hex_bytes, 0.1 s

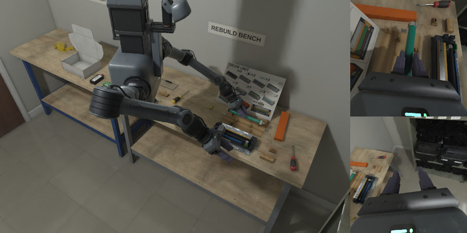R 211 892 748, 75 64 -13, -16 0 -99, 49. L 442 1228 1361, 62 67 -41, -56 0 -83, 23. Base. Camera 1316, -1 67 74, 100 2 0

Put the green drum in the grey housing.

8008008008008008007B88139287F0800800800FEC800800800
